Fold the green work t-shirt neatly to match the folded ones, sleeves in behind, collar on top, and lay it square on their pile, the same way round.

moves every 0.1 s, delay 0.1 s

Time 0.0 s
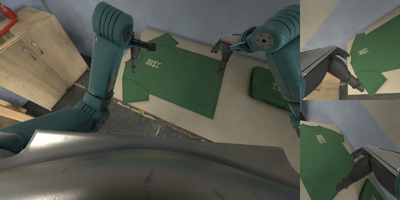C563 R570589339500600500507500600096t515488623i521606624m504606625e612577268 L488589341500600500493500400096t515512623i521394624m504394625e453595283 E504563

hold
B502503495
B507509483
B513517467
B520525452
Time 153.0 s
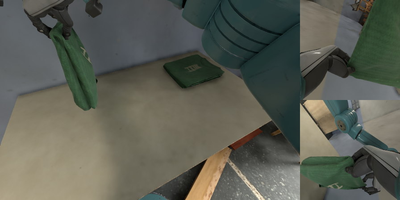C548 R440533338476588542404486474004t514541622i519560624m504560625e534512293 L416533384487587547417517447002t515461623i522444625m503443625e404534294 E500549

hold
hold
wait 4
B501499500
B503494500
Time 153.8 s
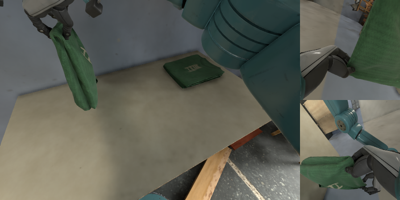C548 R440533338476588542404486474004t514541622i519560624m504560625e534512294 L416533385487587547417517447002t515461623i522444625m503443625e404534294 E500549

B505488500
B508481500
L502499500 B511476500
B514471501
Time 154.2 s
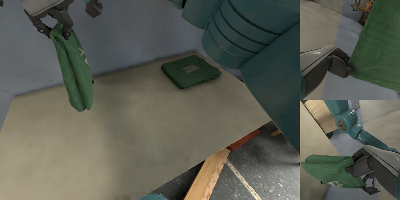C548 R440533338476588542404487474004t514541622i519560624m504560625e534512294 L416533384488587547417517447002t515461623i522444625m503443625e404534294 E500549

B516466501
B518460501
B520456501
B522452501
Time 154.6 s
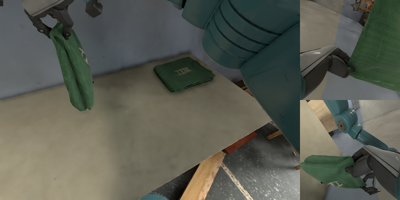C548 R440533338476588542404486474004t514541622i519560624m504560625e534512294 L417533384488587547417517447002t515461623i522444625m503443625e404534294 E500549

B524448501
B526445501
B527442501
B528440501
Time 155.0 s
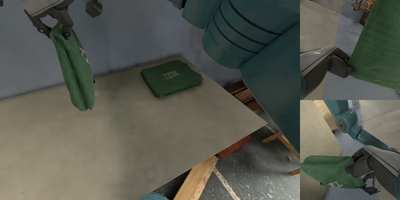C548 R440533338476588542404486474004t514541622i519560624m504560625e534512293 L417533384488587547417517447002t515461623i522444625m503443625e404534294 E500549

B528438501
B529437501
B530436501
B530435501
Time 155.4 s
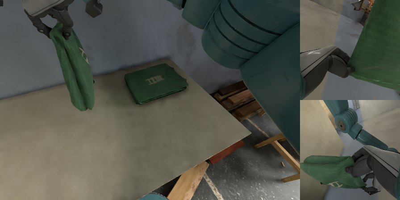C548 R440533338476588542404486474004t514541622i519560624m504560625e530512292 L416533384487587547417517447002t515461623i522444625m503443625e401534292 E500549

B530435501
B530436501
B529437501
B528439501
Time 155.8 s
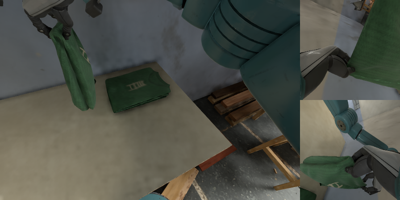C549 R440533338476588542404486474004t514541622i519560624m504560625e534512293 L416533384487587547417517447002t515461623i522444625m503443625e404534294 E500549

B527441501
B526444501
B524447501
B523450501
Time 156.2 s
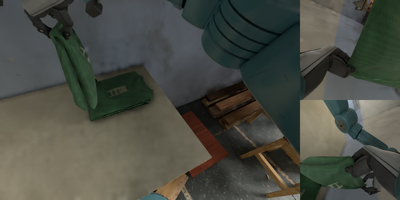C549 R440533338476588542404486474004t514541622i519560624m504560625e531512292 L416533384487587547417517447002t515461623i522444625m503443625e401534292 E500549

B521454501
B519459501
B517464501
B514469501
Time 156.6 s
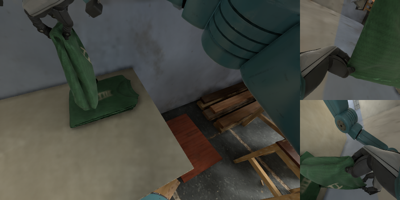C549 R440533338476588542404486474004t514541622i519560624m504560625e532512292 L416533384487587547417517447002t515461623i522444625m503443625e402534293 E500549

B512474500
B510480500
B507485500
B504491500
